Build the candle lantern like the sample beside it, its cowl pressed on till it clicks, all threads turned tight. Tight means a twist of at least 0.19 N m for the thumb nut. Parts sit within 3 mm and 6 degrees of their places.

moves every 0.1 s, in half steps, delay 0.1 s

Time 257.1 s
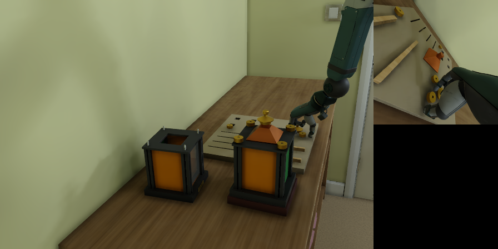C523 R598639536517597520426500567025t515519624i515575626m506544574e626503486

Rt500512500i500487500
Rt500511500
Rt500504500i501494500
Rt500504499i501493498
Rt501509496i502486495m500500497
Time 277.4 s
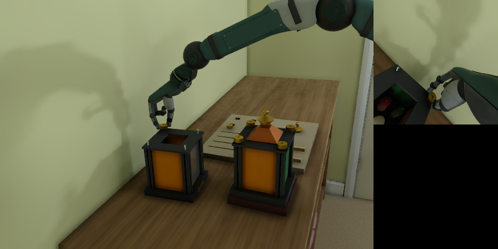C523 R477604492500600500406500535000t503535624i528557626m507544570e584524455

Rt514510498i494488495
Rt514512496i494488494
Rt514513496i494487494
Rt514514495i494486494
Ri495485494
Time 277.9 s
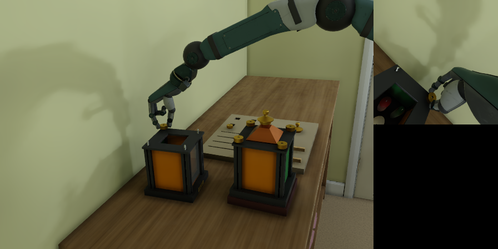C523 R477604492500600500406500535006t508531624i523560626m507544570e584524455

Rt512517494i496484494
hold
Rt504499500i498502500
Rt502496500i499505500
Rt500496500i500505500
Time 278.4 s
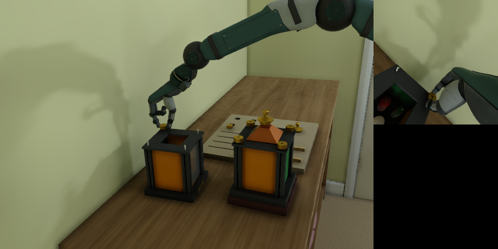C523 R477604492500600500406500535011t516528625i515564626m507544570e584524455

Rt494497499i505502499
Rt488501500i511498500
Rt484506500i514494500
R500500500t488509500i511492500
Rt497510499i504491499
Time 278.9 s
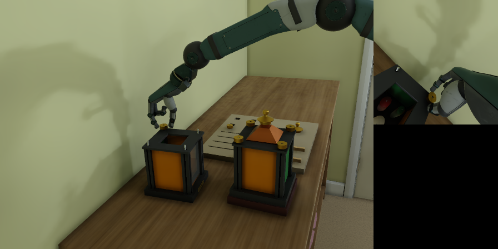C523 R477604492500600500406500535011t503528625i528563626m507544570e584524455

Rt507514499i496487497
Rt513515498i492484495
Rt514510499i492488496
Rt514510498
Ri493488495
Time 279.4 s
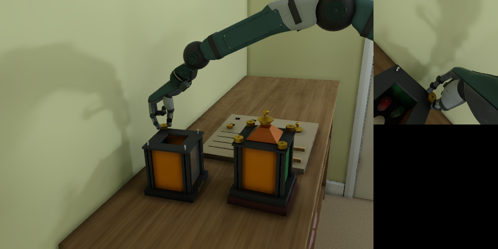C523 R477604491500600500406500535002t503534625i528557626m507544570e584524455

Rt513512496i494488494
Rt513514495i494487494
Rt513515495
Rt512517494i496485494
Ri497484494
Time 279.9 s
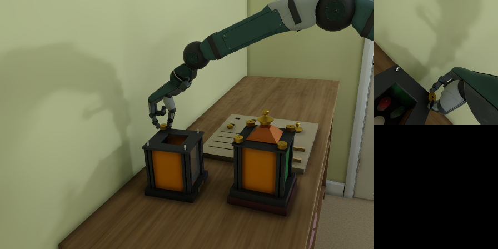C523 R477604492500600500406500535008t511529625i521561626m507544570e584524455

Rt508518494
Rt502499500i496501500
Rt501497500i498504500
Rt500495499i498505499
Rt497497499i502503499
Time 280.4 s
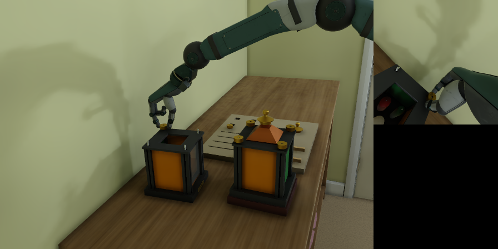C523 R477604492500600500406500535012t516527625i515565626m507544570e584524455

Rt491500500i509501500
Rt485504500i514496500
Rt485508500i514493500
Rt492509500i507491500
Rt503512499i498489498
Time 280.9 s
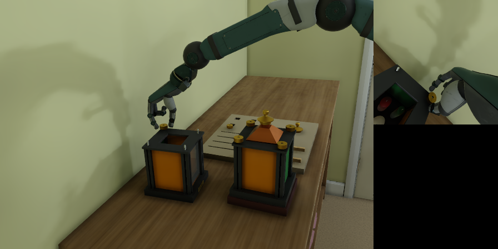C523 R477604492500600500406500535008t500530624i530562626m507544570e584524455

Rt511515498i492485496
Rt513515497i492485494
Rt514509499i494489496
hold
Rt514509498i493489495
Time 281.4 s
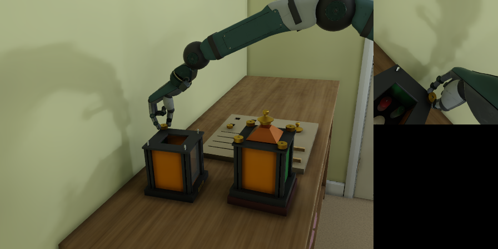C523 R477604492500600500406500535000t503535624i528556625m507544570e584524455

Rt514511496i493488494
Rt514513495i493487494
Rt514515495i495486494
Rt512516494i496485494
Rt511517494
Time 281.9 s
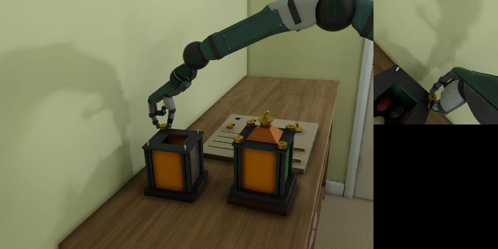C523 R477604492500600500406500535007t511530625i520561626m507544570e584524455

hold
Rt503498500i498503500
Rt501495500i498506500
Rt499495500i500505500
Rt493498500i506502500
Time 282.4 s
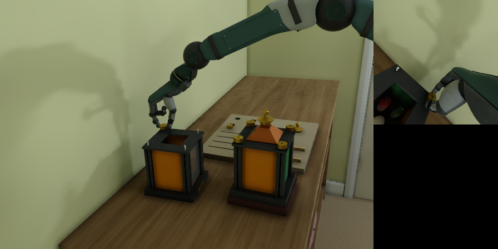C523 R477604492500600500406500535013t516527625i515565626m507544570e584524455

Rt487502500i512498500
Rt484507500i514494500
Rt489508500i510492500
Rt499511499i502490498
Rt509514498i495486496
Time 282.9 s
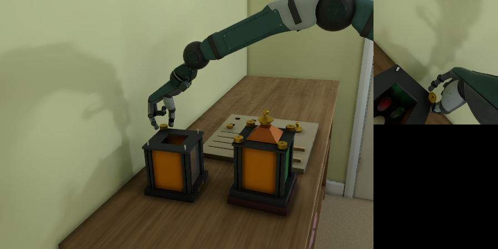C523 R477604492500600500406500535006t499531625i531561626m507544570e584524455

Rt513516497i491484494
Rt514509499i493488496
hold
Rt514510498i494489496
Rt514511497i494488495
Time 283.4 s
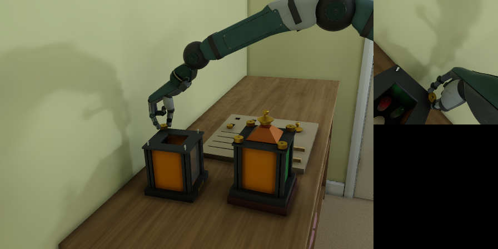C523 R477604492500600500406500535002t504534625i527557626m507544570e584524455

Rt514513495i494487494
Rt514514495i494486494
Rt513516494
Rt512517494i496485494
hold
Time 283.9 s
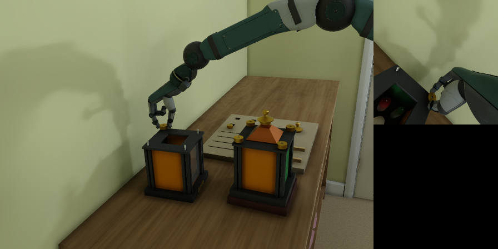C523 R477604492500600500406500535008t511529625i519562626m507544570e584524455

Rt504499500i497502500
Rt503496500i498504500
Rt501496500i498505500
Rt496497500i503503500
Rt489501500i510500500
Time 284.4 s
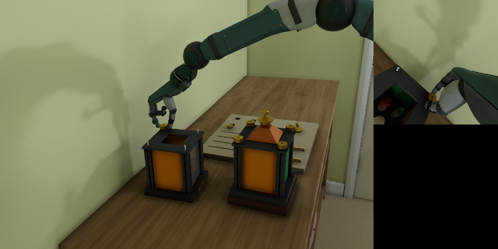C523 R477604491500600500406500535014t516526625i515566626m507544570e584524455

Rt485505500i515495500
Rt486508499i513492499
Rt495509499i506491499
Rt505513499i497488497
Rt512515498i491484495
